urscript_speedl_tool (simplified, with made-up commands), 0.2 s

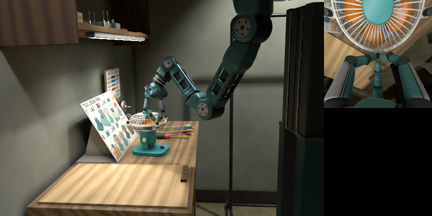R -32 312 1390, 0 100 0, 100 0 -1, 13, tips 0 -14 151, 12 7 152, -14 8 151. Base. Camera 495, -1 19 98, 100 3 0

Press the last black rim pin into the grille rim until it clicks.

speedl(in_tool([-0.034, -0.022, -0.145, 0.28, 0.20, -0.12]), a=5)
rq_move(229)
set_thumb([0.000, -0.008, 0.005])
set_index([0.011, 0.004, 0.005])
set_middle([0.000, -0.002, 0.005])
set_base([0.000, 0.000, 0.00])
